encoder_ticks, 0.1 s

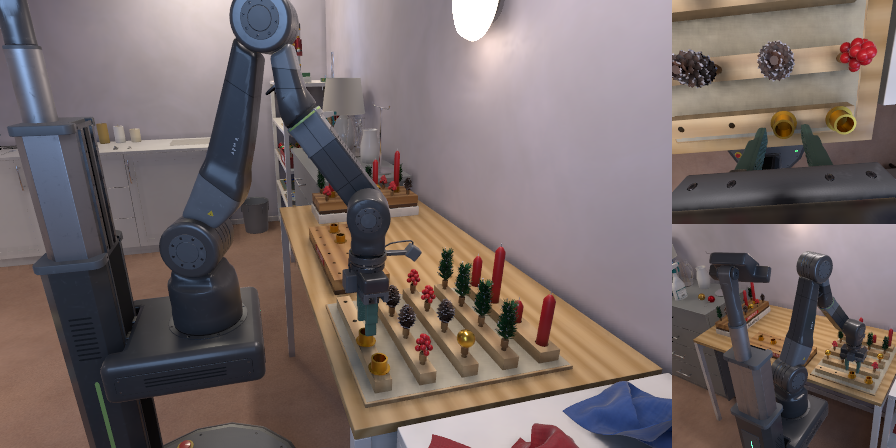R joints 16 29 114 0 37 -16, 372 -155 87, 0 0 -100, 0 -100 0, 42. Torso joints 410. Base. Camera 163 -826 550, 20 92 -35, 97 -22 -1
2227,2382,3345,2051,2465,1865,42,410,0,0,2048

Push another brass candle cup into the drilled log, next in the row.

2227,2385,3346,2051,2461,1864,42,410,0,0,2048
